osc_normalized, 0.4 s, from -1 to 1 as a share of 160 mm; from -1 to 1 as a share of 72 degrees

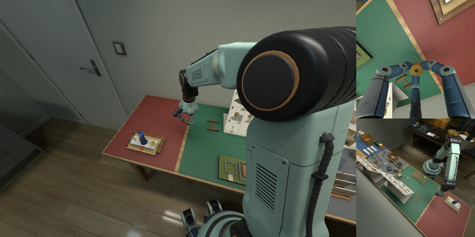R 455 16 171, -1 -1 -100, 100 -2 0, 23, tips 0 -18 146, 18 11 146, -17 10 147. Base. Camera 51 188 656, 66 -19 -73, -28 -96 0

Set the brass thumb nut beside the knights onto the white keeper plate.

[0.120, 0.660, 0.020, 0.001, 0.004, 0.090, 0.88, 0.000, 0.000, 0.000, 0.000, 0.000, 0.000, 0.000, 0.000, 0.000, 0.000, 0.000, 0.000]
